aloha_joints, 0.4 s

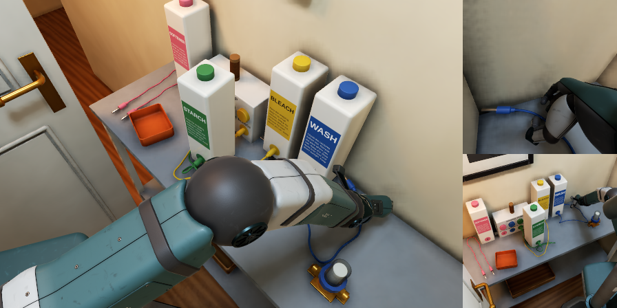R joints -12 63 78 -6 41, 764 179 27, 16 44 -88, 94 -35 0, 19, tips 17 23 106, 17 71 107, 6 44 74. Torso joints 705. Base. Camera 334 -94 760, 16 58 -80, 96 -27 -1
[-0.202, 1.108, 1.357, -0.110, 0.722, 0.20, 0.017, 0.023, 0.106, 0.017, 0.071, 0.107, 0.006, 0.044, 0.074, 0.705, 0.000, 0.000, 0.000]

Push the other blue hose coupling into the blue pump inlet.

[-0.200, 1.185, 1.275, -0.108, 0.720, 0.17, 0.017, 0.025, 0.106, 0.017, 0.067, 0.107, 0.006, 0.043, 0.073, 0.705, 0.000, 0.000, 0.000]
